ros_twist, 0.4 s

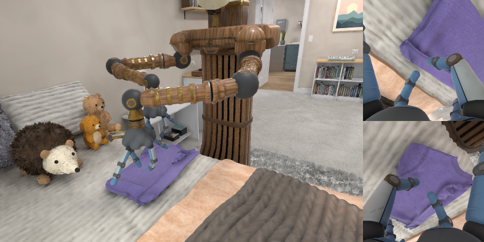R 548 -64 129, 0 0 -100, -6 100 0, 34, tips 0 -27 179, 145 0 159, 0 27 179, -146 0 157. L 806 116 129, 0 -1 -100, 6 -100 0, 34, tips 0 27 178, 146 0 158, 0 -27 179, -146 0 158. Base. Camera 1264 734 618, -70 -61 -37, -63 77 -7

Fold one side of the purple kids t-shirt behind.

right_twist: {linear: {x: 0.000, y: -0.006, z: 0.000}, angular: {x: 0.00, y: 0.00, z: 0.00}}
right_gripper: {position: 0.034}
right_thumb: {thumb_x: 0.000, thumb_y: 0.000, thumb_z: 0.000}
right_index: {index_x: 0.000, index_y: 0.000, index_z: 0.000}
right_middle: {middle_x: 0.000, middle_y: 0.000, middle_z: 0.000}
right_ring: {ring_x: 0.000, ring_y: 0.000, ring_z: 0.000}
left_twist: {linear: {x: 0.000, y: -0.006, z: 0.001}, angular: {x: 0.00, y: 0.00, z: 0.00}}
left_gripper: {position: 0.034}
left_thumb: {thumb_x: 0.000, thumb_y: 0.000, thumb_z: 0.000}
left_index: {index_x: 0.000, index_y: 0.000, index_z: 0.000}
left_middle: {middle_x: 0.000, middle_y: 0.000, middle_z: 0.000}
left_ring: {ring_x: 0.000, ring_y: 0.000, ring_z: 0.000}
cmd_vel: {linear: {x: 0.000, y: 0.000}, angular: {z: -0.404}}
